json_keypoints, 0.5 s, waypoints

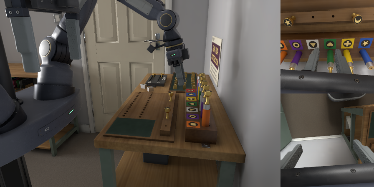R 376 -252 1091, 0 0 -100, 0 100 0, 110. L 581 188 940, 24 -3 -97, 13 99 0, 32. Base. Camera 589 -552 1136, -21 92 -32, 98 22 -3
{"right": {"points": [376.7, -251.8, 1211.2, 376.3, -316.9, 1091.2, 376.5, -186.9, 1091.1]}, "left": {"points": [552.0, 192.0, 1056.3, 584.3, 214.3, 940.0, 577.5, 162.2, 939.9]}, "base": [0.0, 0.0, 0.000]}

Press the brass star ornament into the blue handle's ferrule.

{"right": {"points": [377.0, -252.1, 1211.0, 376.6, -317.2, 1091.1, 376.7, -187.2, 1091.0]}, "left": {"points": [511.9, 97.5, 1007.6, 547.2, 114.3, 891.1, 531.5, 64.2, 891.0]}}
